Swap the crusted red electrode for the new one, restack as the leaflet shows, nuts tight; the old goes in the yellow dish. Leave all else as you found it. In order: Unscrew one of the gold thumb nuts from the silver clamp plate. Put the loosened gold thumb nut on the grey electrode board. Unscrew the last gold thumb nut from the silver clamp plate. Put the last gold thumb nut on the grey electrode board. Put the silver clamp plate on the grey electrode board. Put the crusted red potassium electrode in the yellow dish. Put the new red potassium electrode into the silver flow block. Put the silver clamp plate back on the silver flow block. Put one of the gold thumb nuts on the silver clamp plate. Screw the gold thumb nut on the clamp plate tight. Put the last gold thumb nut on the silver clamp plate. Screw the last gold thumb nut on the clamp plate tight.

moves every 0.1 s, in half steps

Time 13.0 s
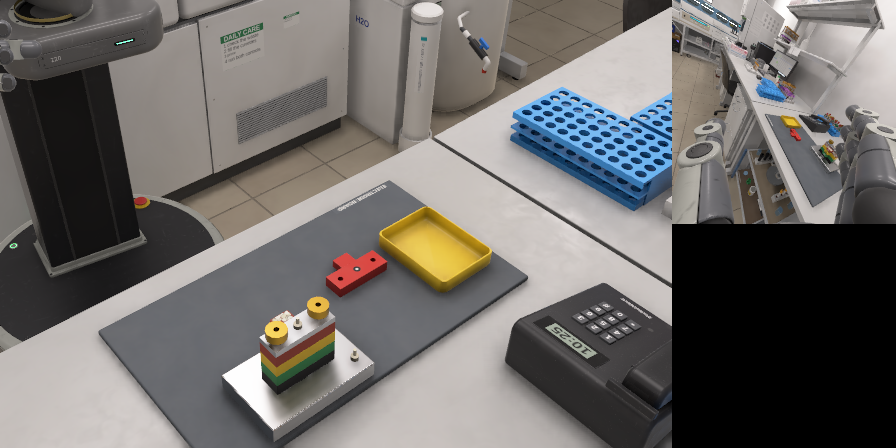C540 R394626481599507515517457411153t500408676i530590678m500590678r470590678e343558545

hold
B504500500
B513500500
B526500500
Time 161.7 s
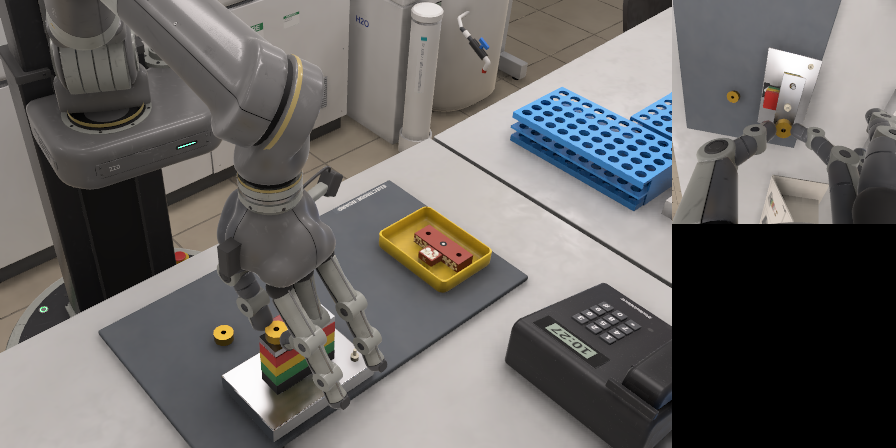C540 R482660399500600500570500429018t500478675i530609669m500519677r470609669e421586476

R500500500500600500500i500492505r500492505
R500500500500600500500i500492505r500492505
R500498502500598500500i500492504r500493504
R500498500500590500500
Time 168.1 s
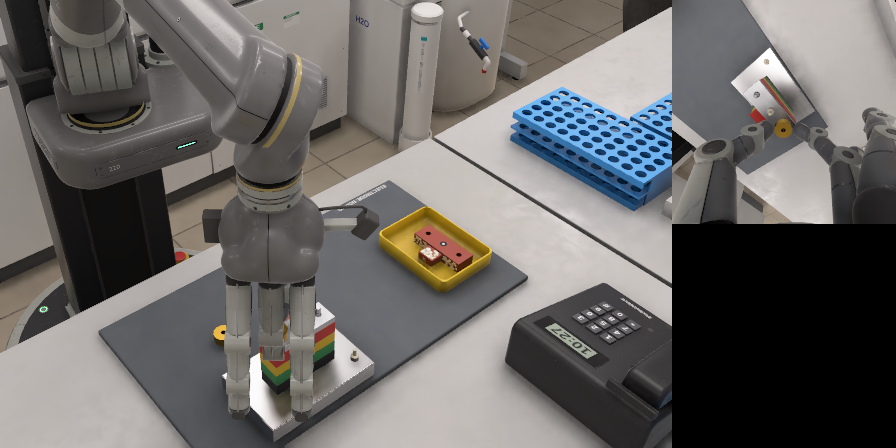C540 R482660399500600500510500400027t500473676i530608670m500524678r470604671e424585479

R500500500500402500500t500498500i500502499m500503500r500501500e483506488
R500500500500400500500i500509494r500510494
R500502500502402500500i500512491r500513491
R500500502502402500500i500512491m500501500r500515490
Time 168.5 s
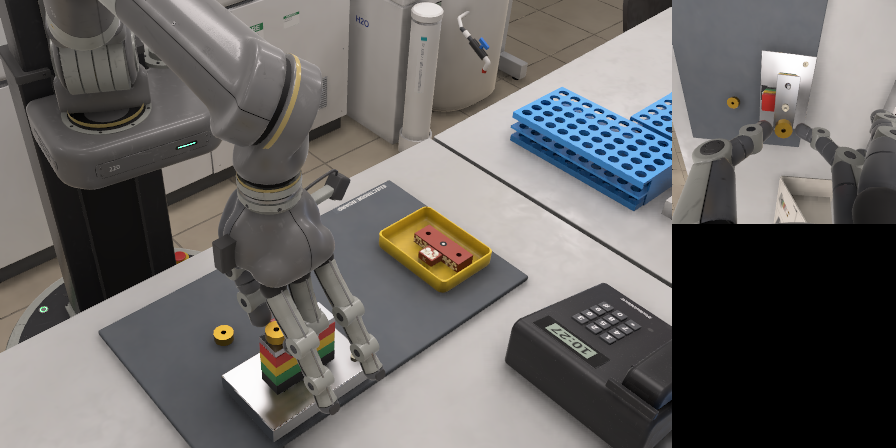C540 R482661399500600500576500435031t500472676i530617663m500526678r470614665e421586476

R500500500500402500500t500505500i500510492m500495500r500512490
R500500500500402500500
R500500500500404500500t500505500m500495500
R500500500500416500500t500502499m500497499r500502499
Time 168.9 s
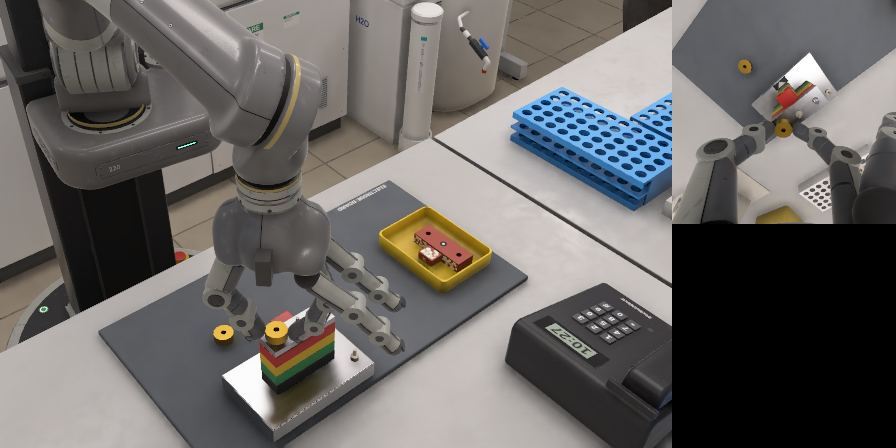C540 R482660399500600500600500503023t500475676i530624657m500522678r470624657e419587474

R500500500500438500500t500506498i500498502m500491497r500499502e489506491
R500500500500488500500t500511496i500494505m500484494r500494505
R500500498500540502500t500513495i500491508m500481492r500493506
R500498500500574502500i500492507r500492506
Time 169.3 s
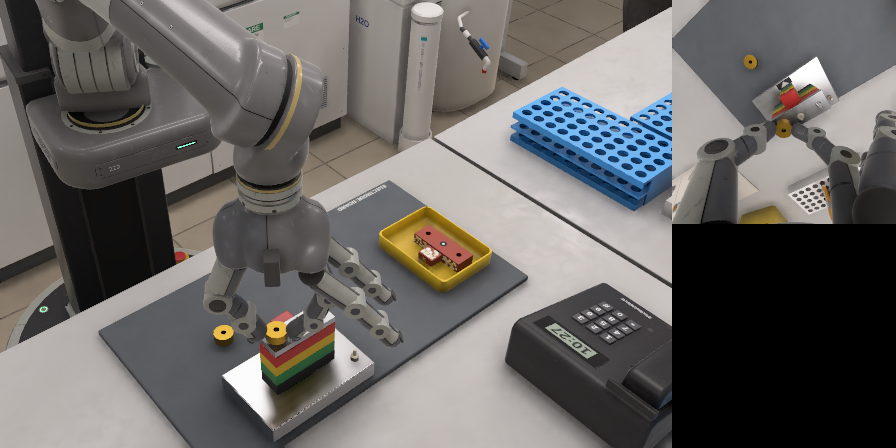C540 R482661399500600500600500500019t500477675i530618663m500519677r470619662e418588474

R500500500498592500500t500513496i500492506m500481493r500492506
R500498500498600500500i500492505r500492506
R500498500500600500500i500495504r500492505
R500500500500600498500r500492505e507496505
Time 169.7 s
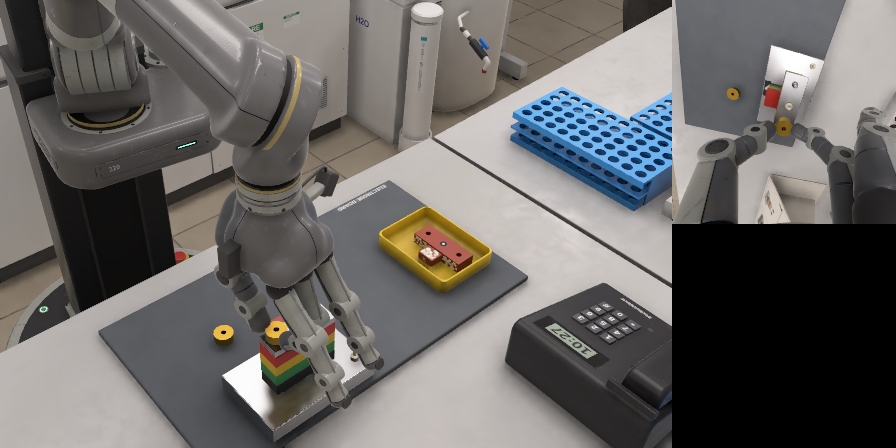C540 R482660398500600500573500432018t500478676i530607671m500519677r470609669e421586476

R502500504500598498500i500502499r500492505
R500500502500598500500t500512496m500483494r500492505
R500500500500600500500t500511496m500484494r500492505
R500500500500594500500t500510496m500485494r500494503
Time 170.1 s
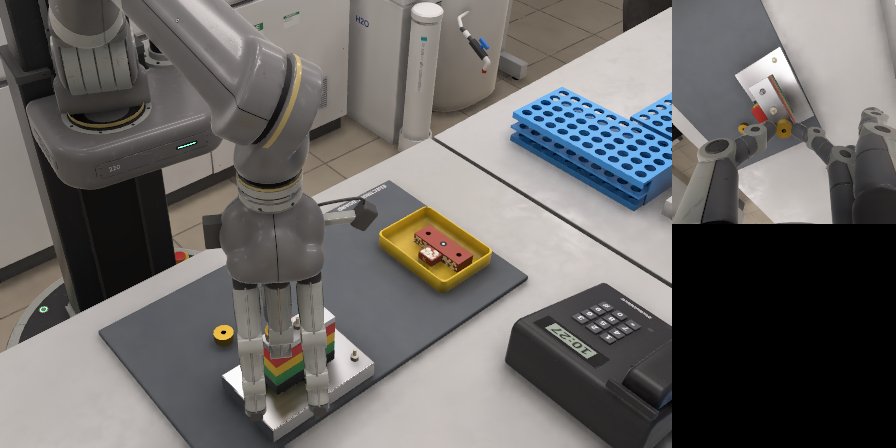C540 R483660399500600500507500400019t500478676i530607671m500520678r470600674e423585478

R500500500500580500500m500485494
R494500499500560500500t500509497
R492500501500532500500m500484494r500498501
Rt500510496m500483493r500498501
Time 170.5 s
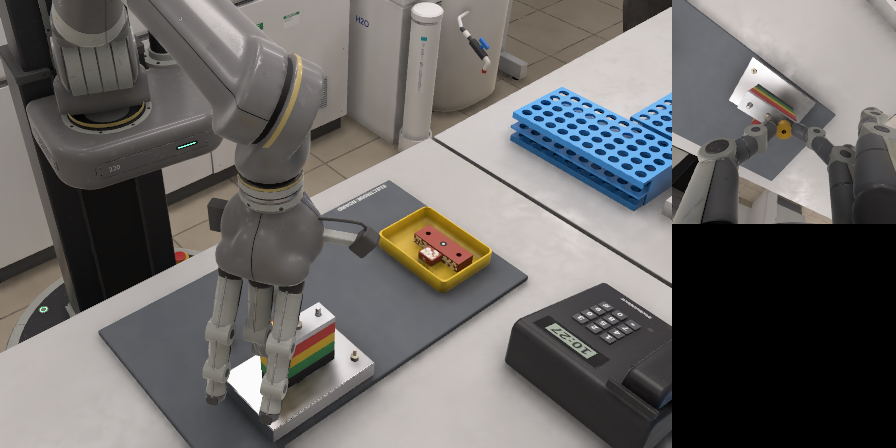C540 R483660399500600500471500404018t500479675i530607671m500520678r470597676e425585479

hold
Rt500510497
Rt500506498i500501499m500489496
R496498500t500501499i500501500m500497499
Rt500499500m500501500r500501500
Rt500498500i500501499m500502500
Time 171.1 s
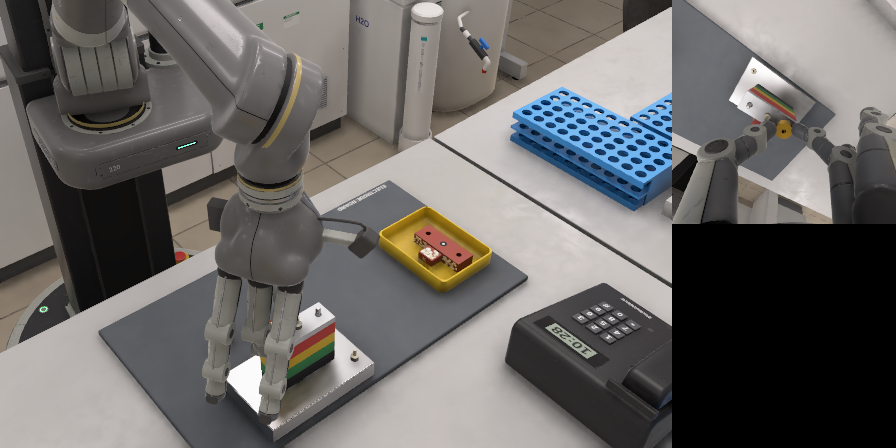C540 R482660399500600500471500404020t500477675i530606672m500521678r470596676e425585479

R498500500500494500500t500497500m500503500
R498502500500478500500t500496500m500504500r500499500
R500502500500460500500e489504491
R500500500500438500500i500506496m500503500r500509495
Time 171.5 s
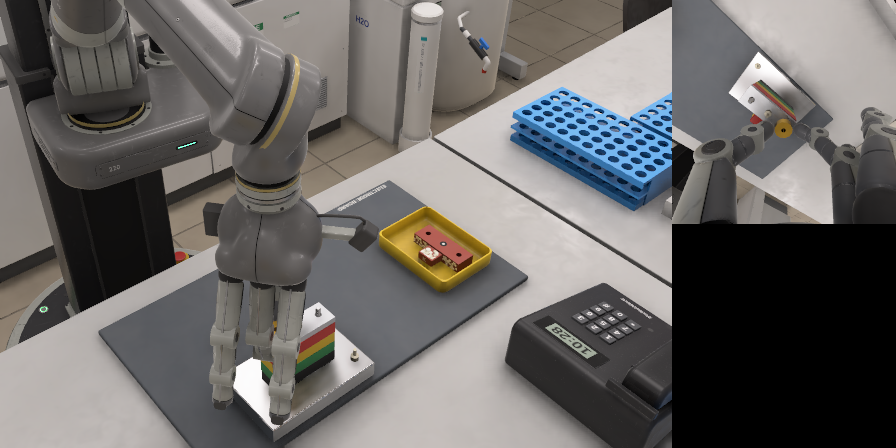C540 R482660399500600500487500401028t500474675i530606671m500525678r470596676e424585479

R500500500500422500500t500504500i500518486m500495500r500529481
R500500500500418500500m500495500
R500500500500424502500
R500500500500438500500t500499500m500499499
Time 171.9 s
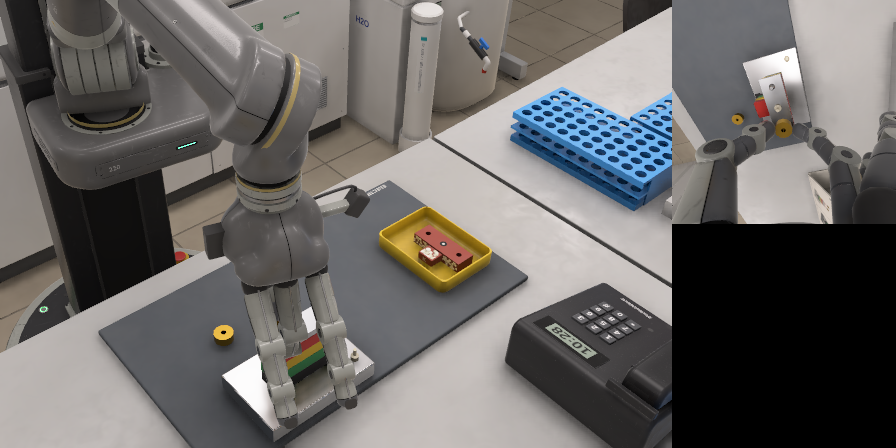C540 R482660399500600500545500411022t500476676i530623658m500521678r470623659e422586477

R500500500500464500500t500503499i500499501m500493498r500500499
R500500500500500500500t500509497i500493506m500486495r500496504
R500500500500534500500t500513496m500481493r500492507
R500498500500562500500t500512496i500492506r500492507
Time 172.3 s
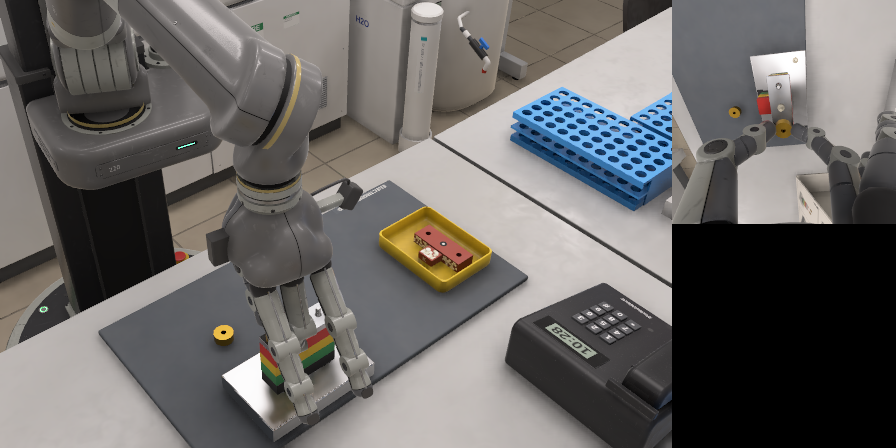C540 R482661399500600500549500413018t500477675i530619662m500519677r470619662e422586477

R500498500500578500500t500513496i500492506m500482493r500492506
R500500500500584500500i500492506r500493505e506498503
R500500500500580500500i500492505m500481493r500496503
R498500500500562500500t500513495i500492505r500499501
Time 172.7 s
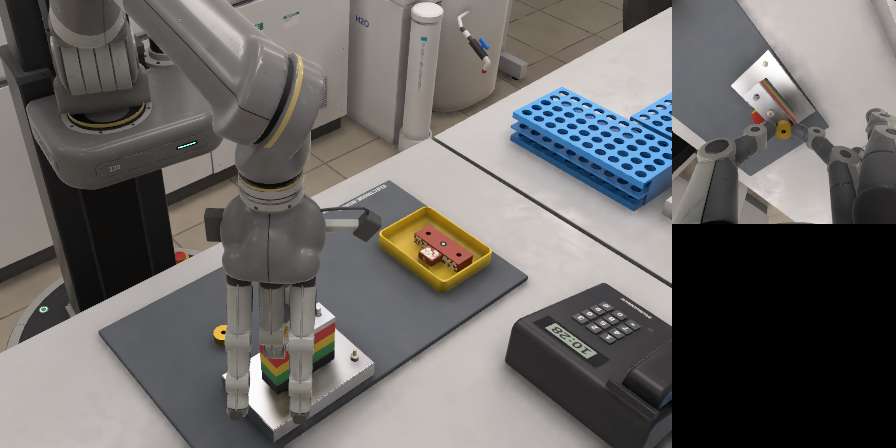C540 R483660399500600500498500400019t500478675i530611668m500520678r470608670e424585478

R494500501500542500500i500492505m500481493
R494500501500522500500t500510496i500492505m500482493
Ri500494503m500483493
Ri500497501m500483494
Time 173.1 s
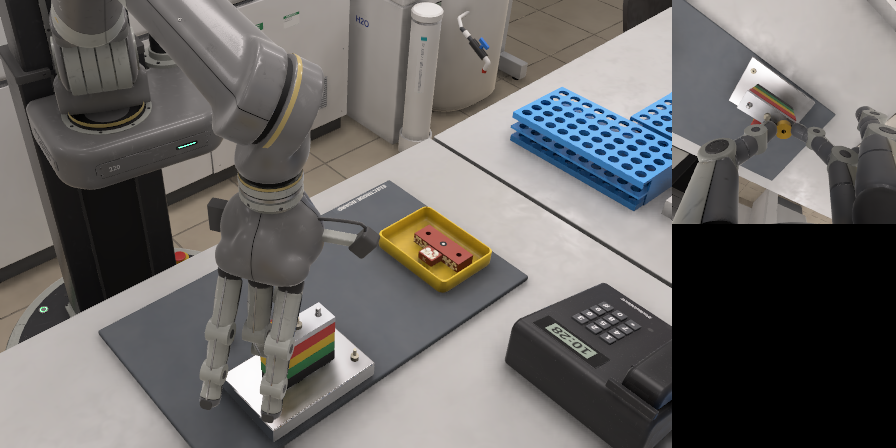C540 R482660399500600500471500404018t500478675i530599675m500519678r470608670e425585479

Ri500499500
Rt500506498i500499500m500489496
Rt500502499i500500501m500497499
R496498500t500499500i500501500m500501500
Rt500498500m500502500
Rt500497500m500503500
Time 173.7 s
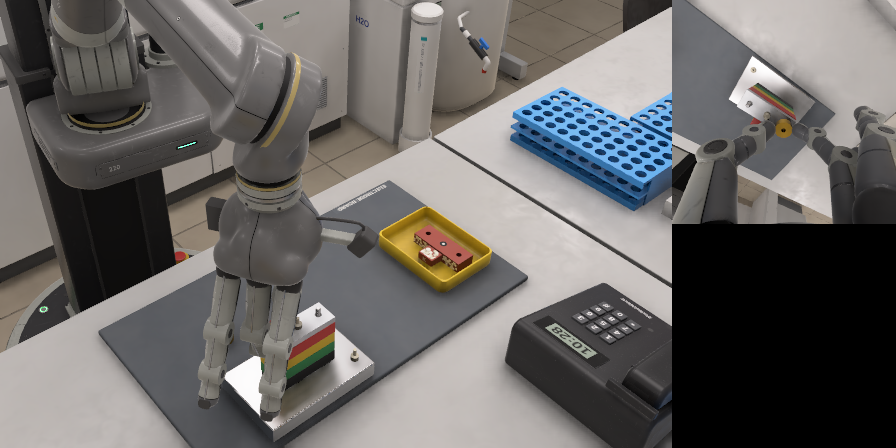C540 R482660399500600500471500404022t500476676i530599675m500521678r470608670e425585479

R500500500t500495500i500503498m500506500r500502499
Rt500490500i500514492m500509500r500509493
Rt500493500i500519488r500507495
Ri500517487
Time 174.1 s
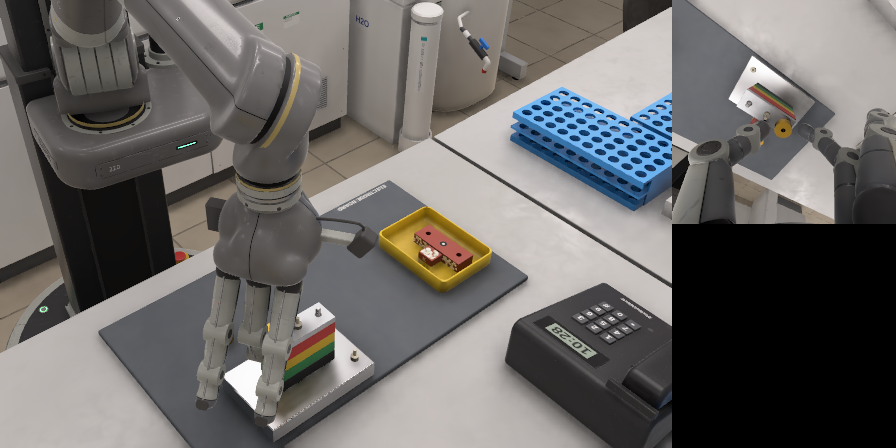C540 R482660399500600500471500404037t500469676i530612667m500529678r470612667e425585479

R500498500i500510492r500512490
R500484500i500509492r500509492
R498470504i500509492r500508493
R484478520500504500500i500505496r500505496
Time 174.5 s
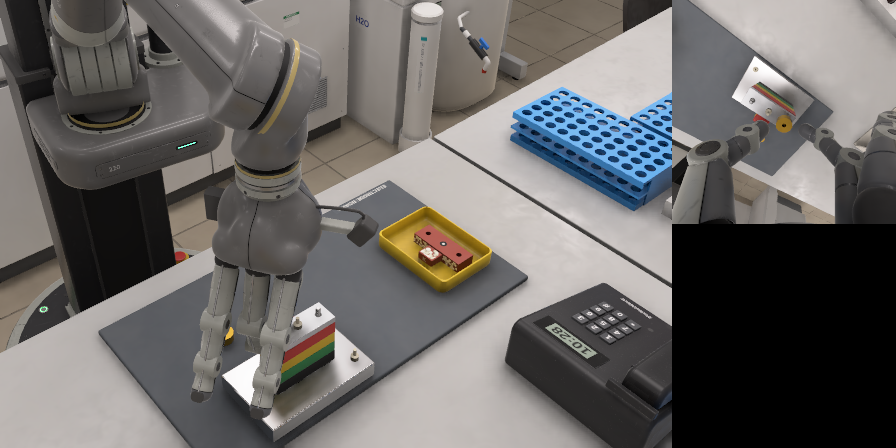C540 R482656399500600500471500404040t500468676i530622660m500530678r470620661e425584480

R465502537500510500500i500505496r500503497
R449528555500520500500i500502498r500504496
R438548566500528500500
R440562568500530500500i500501499
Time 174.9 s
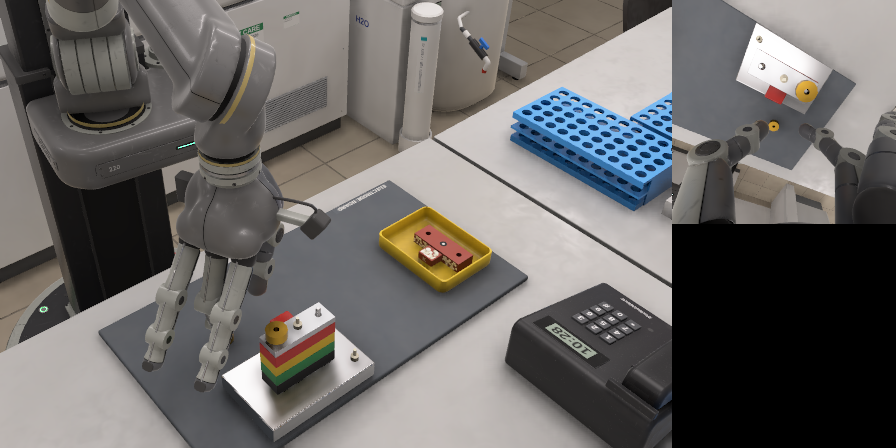C540 R470664412500600499456499410040t500467676i530622659m500530678r470624657e417575491

R447570559502528500500i500503497
R463562539502520500500i500503497
R482546518500512500500
R495526507i500503497
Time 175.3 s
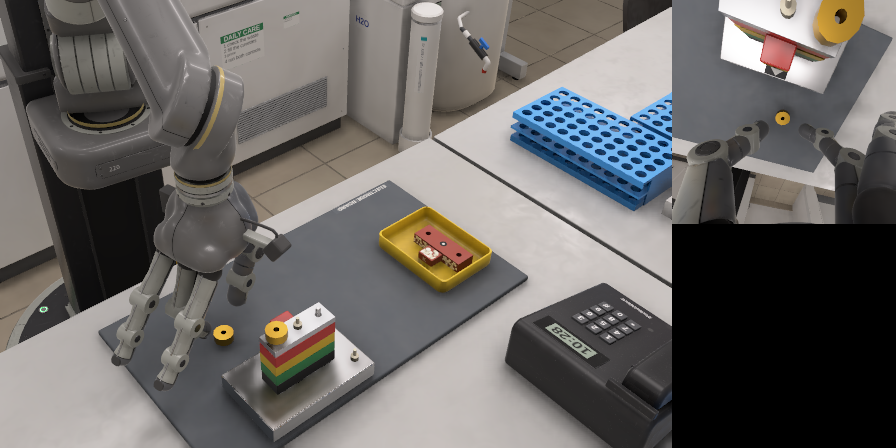C540 R463676419500600500444500417040t500467676i530622659m500530678r470625657e414571497

hold
R500502502
hold
R500500500
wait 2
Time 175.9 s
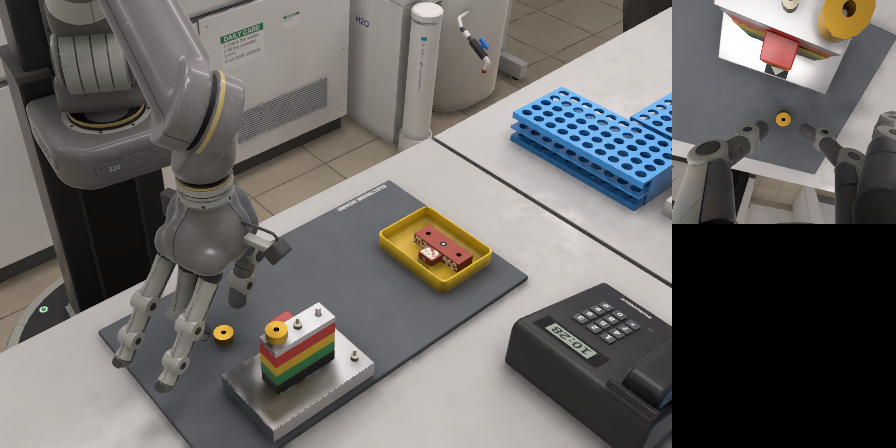C540 R463677419500600500444500417040t500467676i530622659m500530678r470625657e414571497

R502512500t500502500i500503498m500498500
R502524500502500502500i500502498m500496499r500499501
R502530500i500502498m500498500r500500501
R502526500t500503499i500499500m500495499r500498502
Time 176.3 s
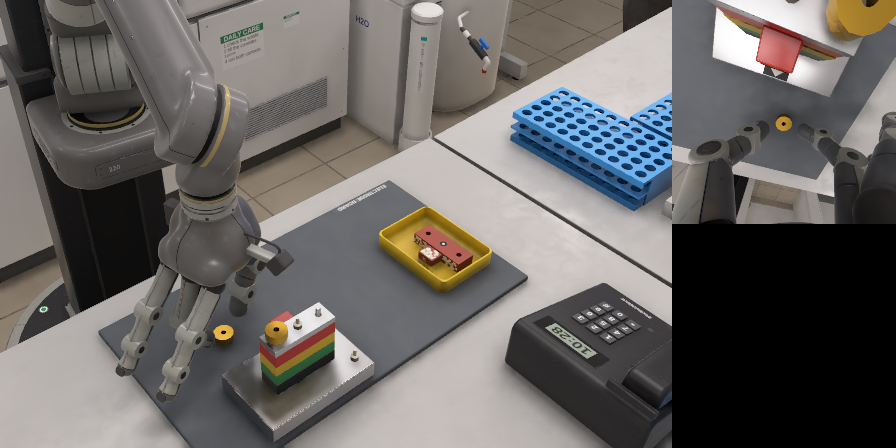C540 R464681419499600501444500417036t500469676i530624658m500528677r470625657e415572495

R500522500t500503500i500501499m500498500r500499500
R498516500t500509500m500496500
R498508500t500503501m500497501r500503497
R500502500t500504501m500497501e492502497
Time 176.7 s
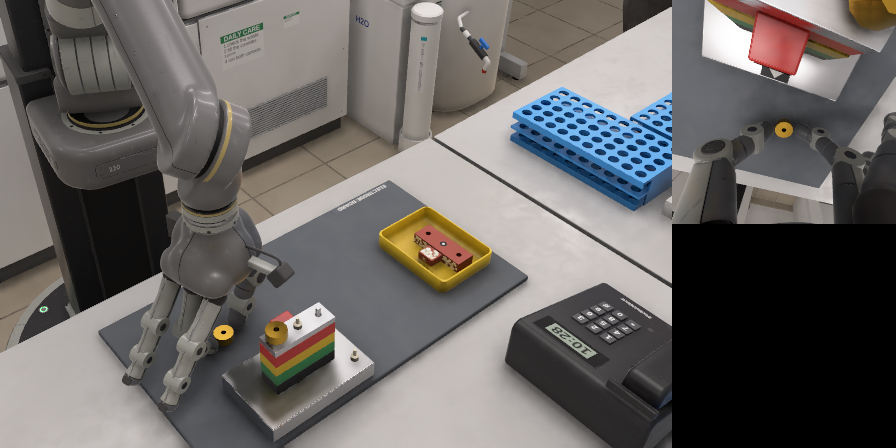C540 R464685419499600501444500417027t500475676i530625656m500524678r470619662e416573494

Rt500504500m500496500e492502497
Rt500501500m500498500
R500500500t500505498i500496503m500492497r500502498
Rt500509497i500493506m500486495r500498501
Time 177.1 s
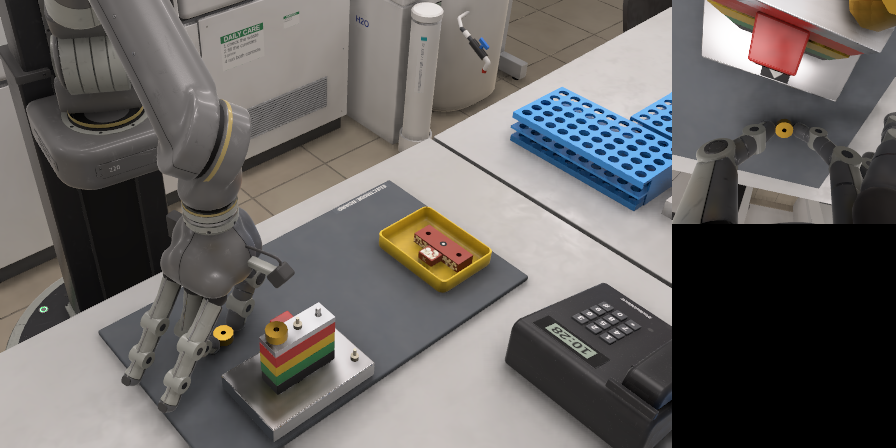C540 R464685419499600500444500417022t500476676i530624657m500522678r470620661e415573493

Rt500511496i500493506m500483494r500494505
R500496500i500492506r500494505
R500480500500498500500t500511496i500492506r500495504
R500460500500492500500i500492506r500496503
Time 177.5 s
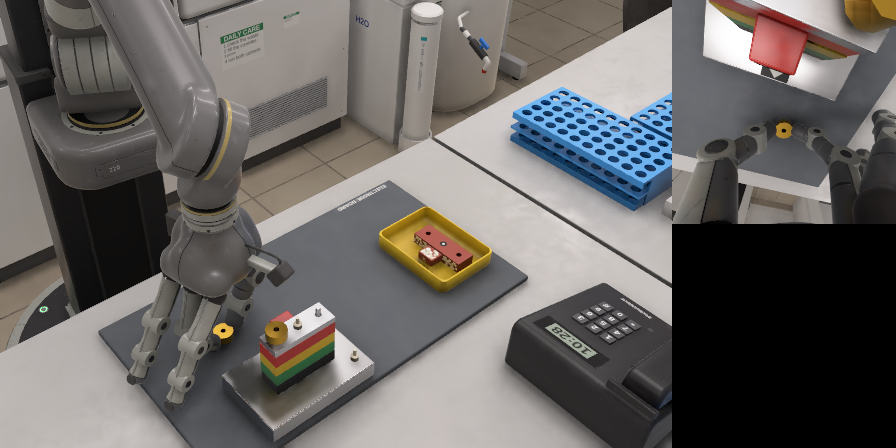C540 R464683419499600501444500417019t500478675i530615665m500520677r470613667e414573494

R502438500500476500500i500492505r500496503
R504424500500458500500i500492505m500484494
R506418497500444500500i500492505
R506420497502436500500i500492505r500499501
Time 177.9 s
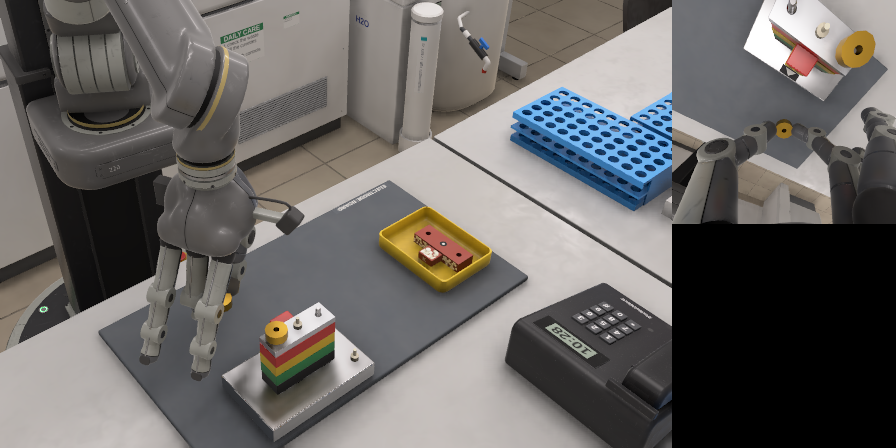C540 R464667419500600500471500404019t500478675i530605671m500520677r470609670e413570498

R508424495502432500500i500492504
R512428495500430500500
R518432494500428500500
R521438492500426500500i500497501
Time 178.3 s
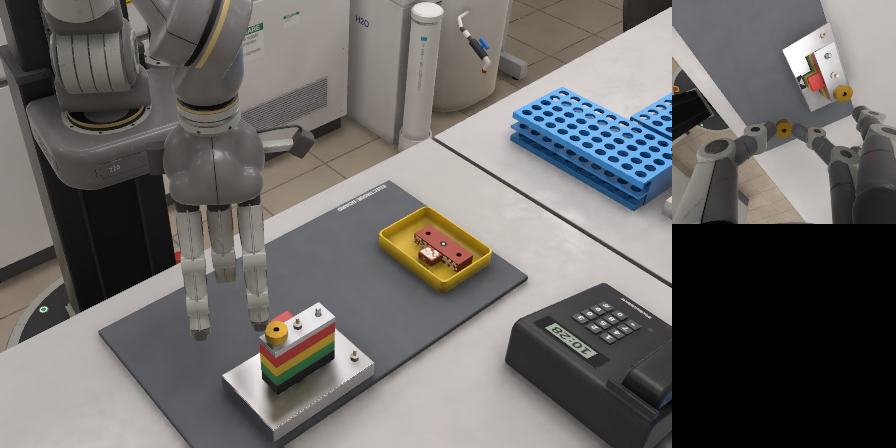C540 R467651418500600500524500403019t500478675i530597675m500520677r470607671e412570499

R527444488502426502500
R535448487502426502500
R545460482500428500500
R554472479500428500500
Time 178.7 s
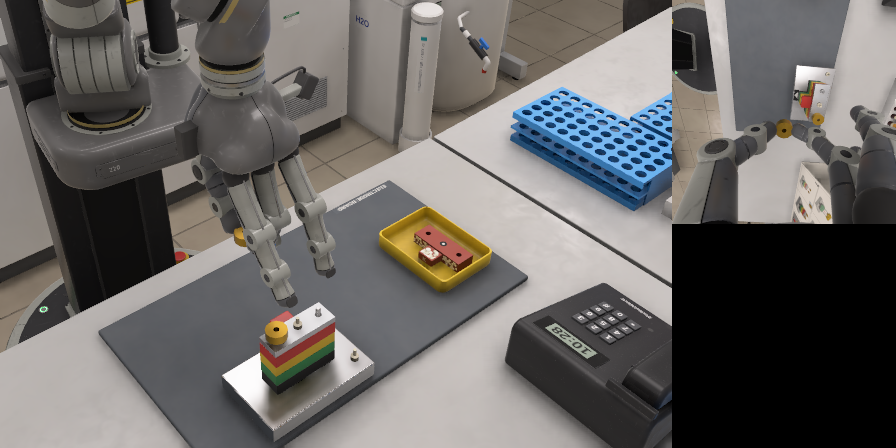C540 R475640415500600500572500431019t500478675i530595676m500520677r470606671e414573493

R562490476500428500500
R566512476500428500500e531540447
R560534478500430500500e528540449
R551552481500436500500
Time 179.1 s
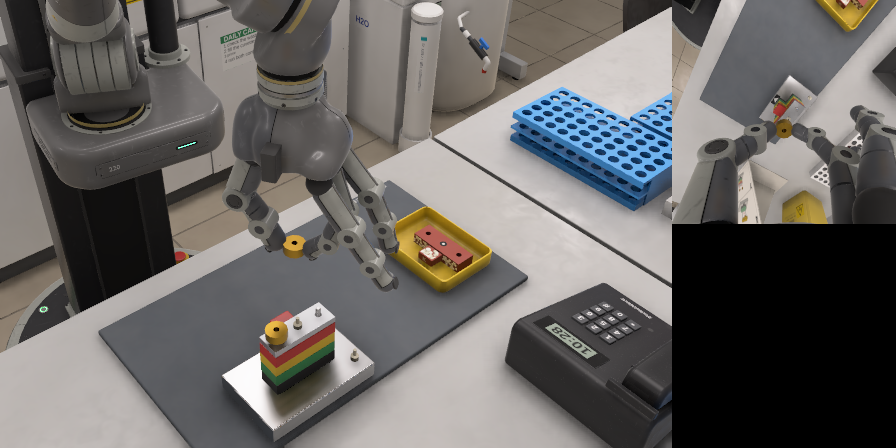C540 R488642410500600501598500479019t500478675i530595676m500520677r470606671e422582482

R535564487498446500500
R519562492498458498500
R506546497500474498500
R500530500500486500500
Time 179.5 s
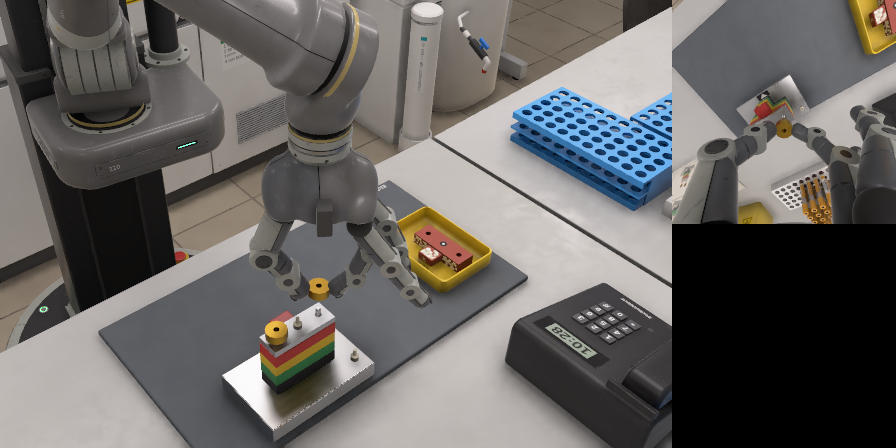C540 R493654408500600500599500511019t500478675i530595676m500520677r470606671e423586477

R500514502
R500504500
hold
hold
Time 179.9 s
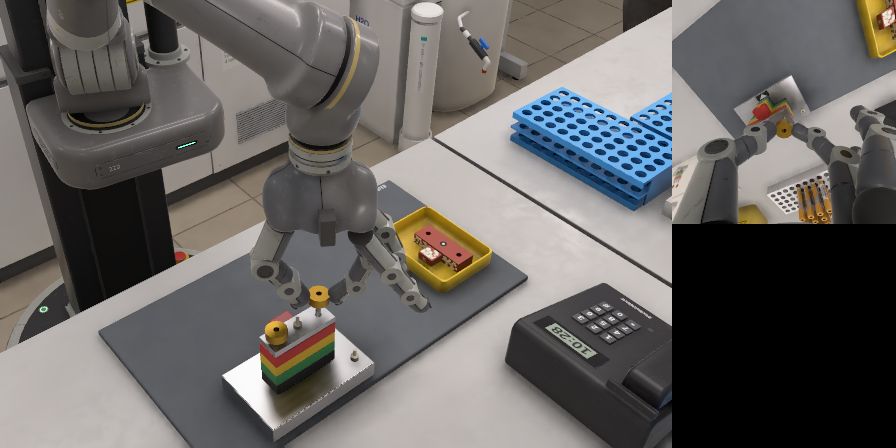C540 R493656408499600500599501514019t500478675i530595676m500520677r470606671e423586477

R500500500
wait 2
R498504502498500498500
R498508502498502498500
R498508502
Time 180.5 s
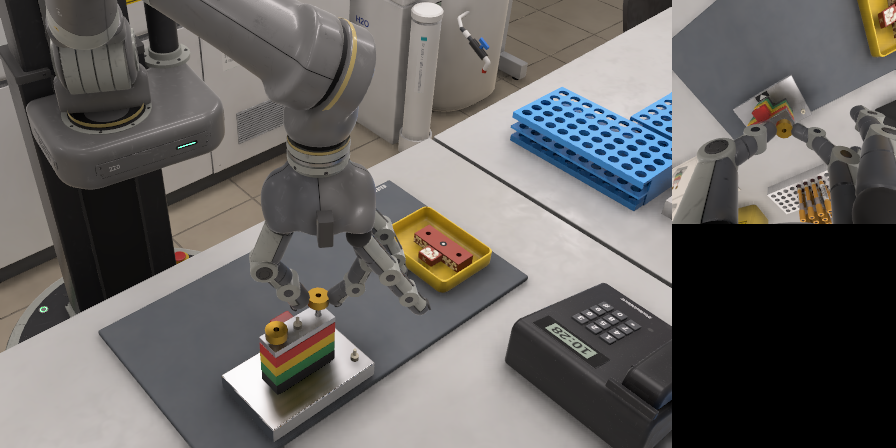C540 R493657408500600499599500513019t500478675i530595676m500520677r470606671e422585477

R500510500
R500510500
R500508500
R500506500
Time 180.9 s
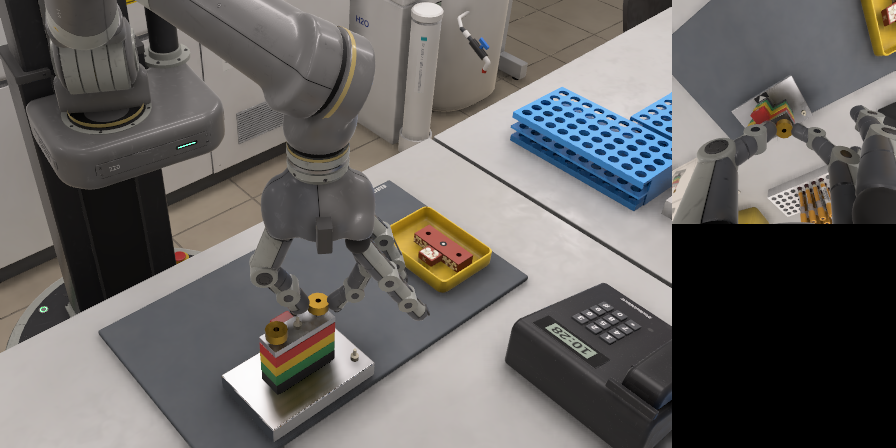C540 R493660408500600499599500513019t500478675i530595676m500520677r470606671e422586477

hold
hold
hold
Rt500512496m500482493
R500500500500504500500
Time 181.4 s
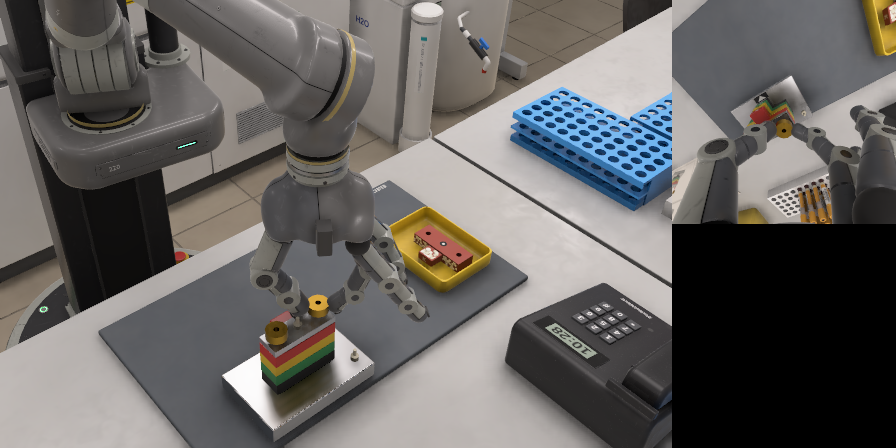C540 R493660408500600499599500512018t500478675i530595676m500520677r470606671e422586477

R500500500500524500500
R500498500500550500500t500512496m500481493
R500498500500576500500
R500500500500592500500
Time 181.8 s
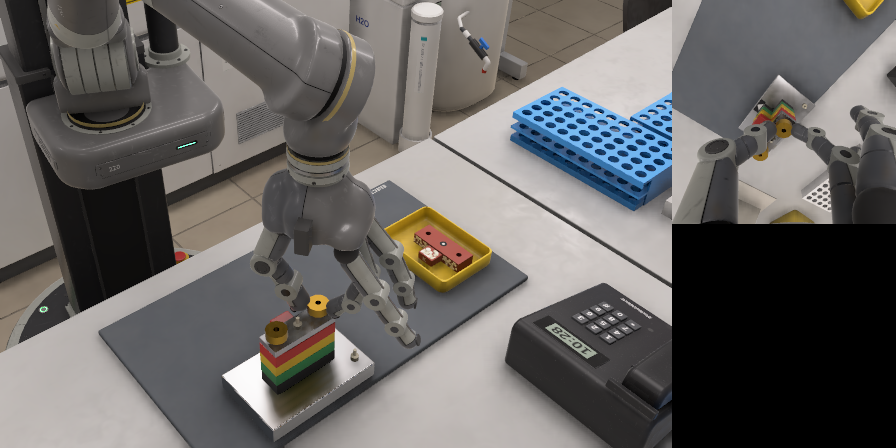C540 R493660408500600499595500468018t500478675i530595676m500519677r470606671e423585478

R500500502500596500500e507496507
R500500500500598498500
R500500500500598498500
R500498500500598500500
